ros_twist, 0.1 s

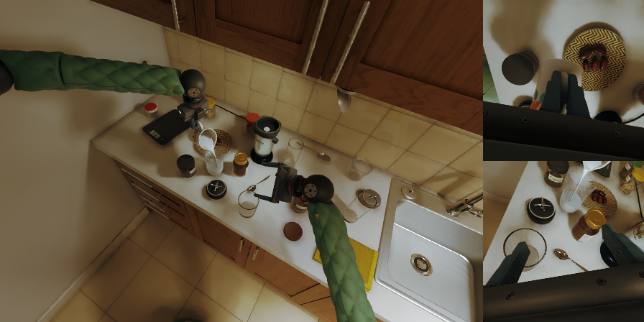R 728 52 180, 5 83 -56, 83 28 48, 102. L 790 406 201, 4 15 -99, 97 -23 0, 9. Base. Camera 323 -80 832, 53 29 -80, 54 -84 5

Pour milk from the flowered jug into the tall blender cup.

right_twist: {linear: {x: 0.000, y: 0.000, z: 0.000}, angular: {x: 0.00, y: 0.00, z: 0.00}}
right_gripper: {position: 0.102}
left_twist: {linear: {x: -0.005, y: -0.009, z: 0.014}, angular: {x: 0.14, y: -0.09, z: -0.01}}
left_gripper: {position: 0.001}
cmd_vel: {linear: {x: 0.000, y: 0.000}, angular: {z: 0.00}}
